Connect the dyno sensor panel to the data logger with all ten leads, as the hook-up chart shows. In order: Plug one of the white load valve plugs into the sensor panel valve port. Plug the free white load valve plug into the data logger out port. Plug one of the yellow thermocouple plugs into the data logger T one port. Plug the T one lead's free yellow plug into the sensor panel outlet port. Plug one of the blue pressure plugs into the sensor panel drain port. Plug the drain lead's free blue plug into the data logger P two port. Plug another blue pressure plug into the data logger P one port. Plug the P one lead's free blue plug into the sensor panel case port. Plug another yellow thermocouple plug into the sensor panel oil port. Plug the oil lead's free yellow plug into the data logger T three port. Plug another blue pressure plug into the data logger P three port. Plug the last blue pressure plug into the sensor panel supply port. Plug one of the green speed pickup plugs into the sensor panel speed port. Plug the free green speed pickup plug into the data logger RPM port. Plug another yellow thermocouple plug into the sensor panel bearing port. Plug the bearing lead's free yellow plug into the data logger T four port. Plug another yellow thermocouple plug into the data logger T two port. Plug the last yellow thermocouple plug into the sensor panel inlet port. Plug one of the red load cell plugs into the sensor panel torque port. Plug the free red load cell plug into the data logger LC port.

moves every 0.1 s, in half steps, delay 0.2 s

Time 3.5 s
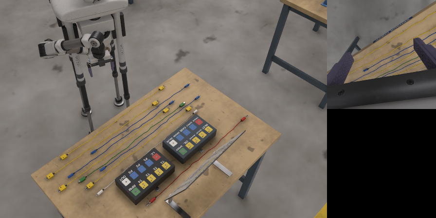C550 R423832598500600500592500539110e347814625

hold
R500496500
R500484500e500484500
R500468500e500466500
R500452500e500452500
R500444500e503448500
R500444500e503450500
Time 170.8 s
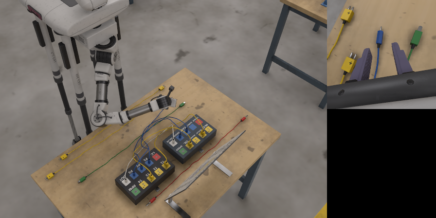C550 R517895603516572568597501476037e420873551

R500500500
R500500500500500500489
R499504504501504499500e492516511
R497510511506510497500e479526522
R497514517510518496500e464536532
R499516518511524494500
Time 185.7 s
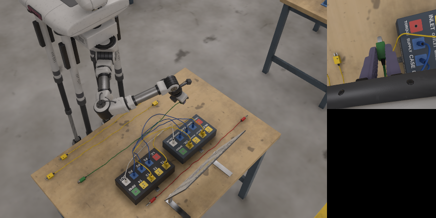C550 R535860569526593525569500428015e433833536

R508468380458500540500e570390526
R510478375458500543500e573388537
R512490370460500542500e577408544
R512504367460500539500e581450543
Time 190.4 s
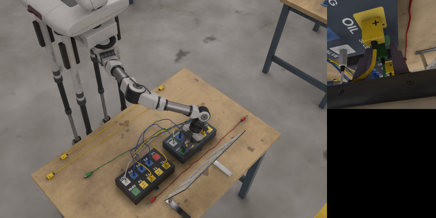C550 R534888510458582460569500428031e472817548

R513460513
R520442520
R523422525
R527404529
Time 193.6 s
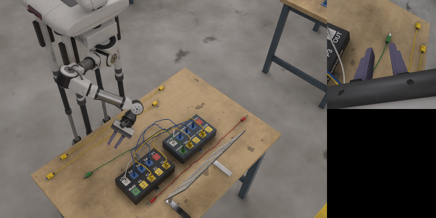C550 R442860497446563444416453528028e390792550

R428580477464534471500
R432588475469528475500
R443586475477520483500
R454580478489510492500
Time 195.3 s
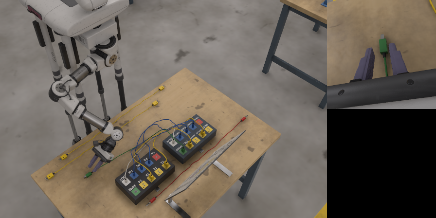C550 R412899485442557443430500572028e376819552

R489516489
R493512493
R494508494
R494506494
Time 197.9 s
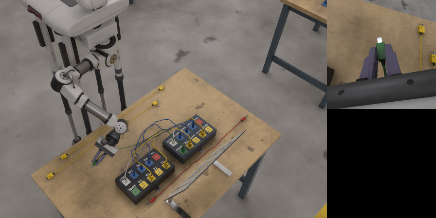C550 R421874480442561447419461544015e384798551

R542452477543452531500e520498491
R542456477543452531500e528490491
R545460474543450531500e535484490
R548462474543450531500e534500485
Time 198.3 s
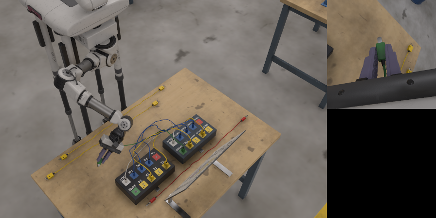C550 R429863476444566449423437503015e389795549

R549468472541448529500e535504484
R548472471541448529500e541500484
R550472468540448528500
R553478468540448528500
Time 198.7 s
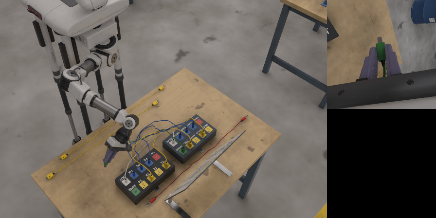C550 R438855471447569451444428459015e396794547

R555484467540446528500
R556488465540446528500
R559492462539444526500
R560500461537444525500
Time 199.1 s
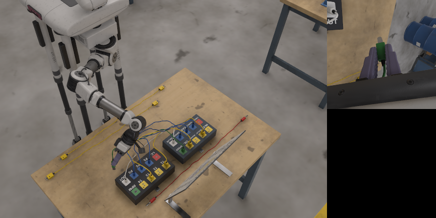C550 R450850464451574454484440422015e407793544

R562508460537444525500
R565518460537444525500
R566532458534444525500
R565546460533444524500
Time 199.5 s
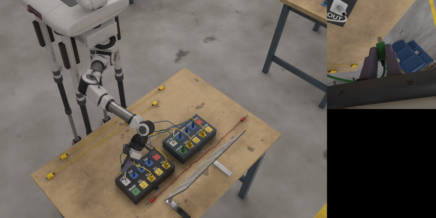C550 R462849456454577456525464410015e420795540

R559564462530448521500
R549578467524456518500
R534588477514474511500
R518588487
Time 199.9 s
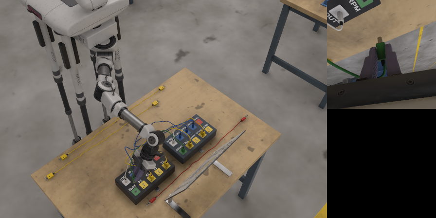C550 R473856449457580459557489419015e438805538

R507578496500498500500
R497566503
R486550514
R474534527
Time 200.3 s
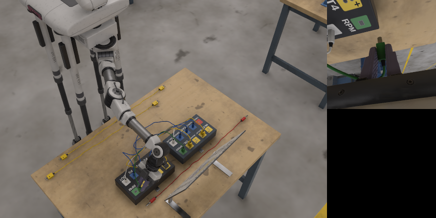C550 R479874445458581459569500428015e447816538

R469516529
R475502526
R486498514
hold
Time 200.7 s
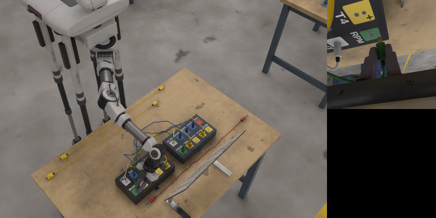C550 R476882448458581459570500428015e438816537

hold
hold
R499504501499500501500
R499508501
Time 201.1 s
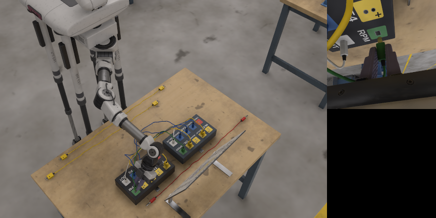C550 R473882451458581459570500428015e435815536

R499512501499500501500
R499514501
R500520503
R500524500
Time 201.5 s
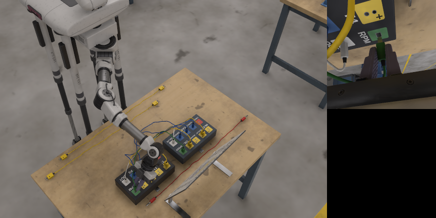C550 R473884451457580459570500428015e435815536

R500524500
R500526500
R500530500
R500534500
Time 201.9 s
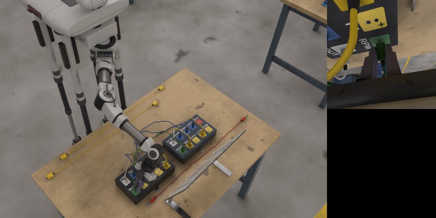C550 R473887451457580458570500428015e435817536

R500532500503500500500
R500524500
R500516500
R500506500
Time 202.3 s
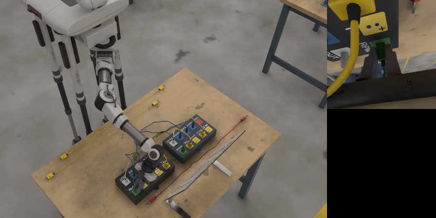C550 R473889451457580457570499428015e436818536

R500500500
R500496500
hold
hold
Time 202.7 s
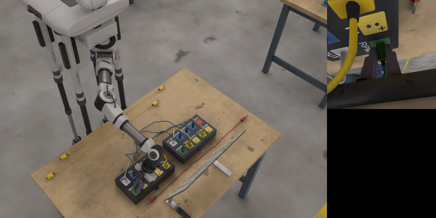C550 R473889451457580459570500428015e435818536

R500496500500500500516
hold
hold
hold
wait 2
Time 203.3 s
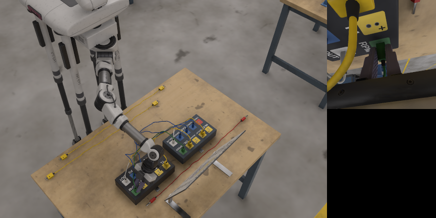C550 R473888451457581459570500428020e435818536

R503494503
R507480507
R513460513
R519442518
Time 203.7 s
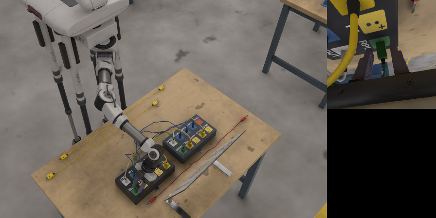C550 R473887451457580459570500428031e435818536

R520426531
R522412546
R519410569504500499515
R520416592513498496500e461442512
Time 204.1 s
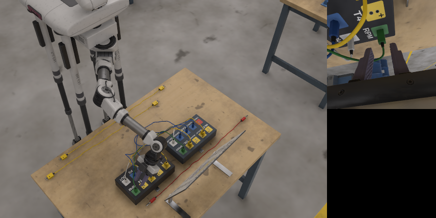C550 R477875456457580459570500428031e434811537

R514432612521498490500
R512448623530498487500
R509460629535498484500
R508472633539496482500
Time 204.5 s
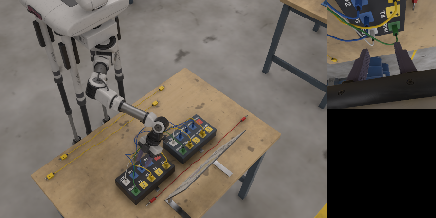C550 R480861472461584464571502429045e426799539

R508482636542494480500
R508490636545494477500
R508498636545494474500
R508504636546494472500
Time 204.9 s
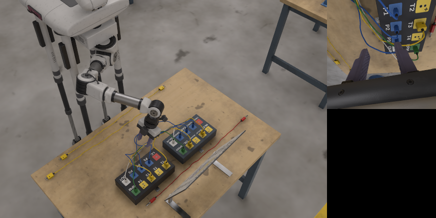C550 R482854501474596488574511434046e415794542

R509508634548494471500
R510514633546494470500
R509520631545494468500
R507524630543494467500
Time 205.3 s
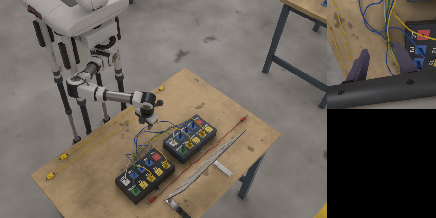C550 R484855528493598517579516441046e403800542

R509528629543496467500
R510534627542496465500
R510542624541496467500
R510550619538496467500
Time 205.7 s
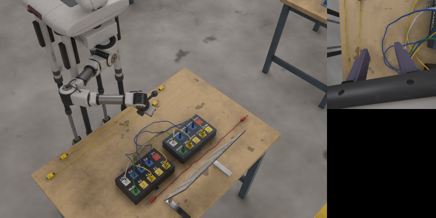C550 R485859550510591540584514448046e391815544

R510558616535496467500
R510568610532498470500
R511574603528500474500e472610548
R513582590521500478500e479594547
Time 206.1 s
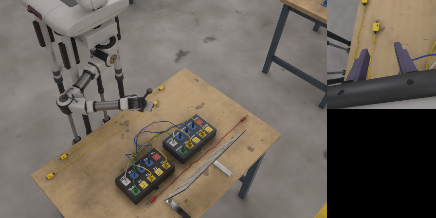C550 R488870577529571564588505454046e382837549

R512580573514500486500
R511576555507500493500
R509562537
R507546524
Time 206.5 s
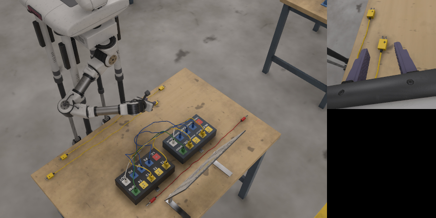C550 R490886595537557573589500454046e378857558

R504526513
R503512506
hold
hold
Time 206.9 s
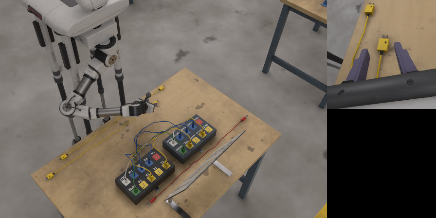C550 R491894599537557573589500454046e379862560

hold
R503510508
R509520517
R513532527
R515538531500498500500
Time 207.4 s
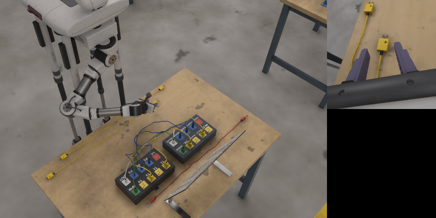C550 R492895600537557573589500454046e379862560

R513536530
R513528524
R510520515
R507512510
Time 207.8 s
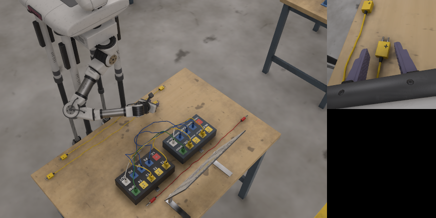C550 R494902606537557573589500455046e382866560

R504508507
R502508507
hold
hold
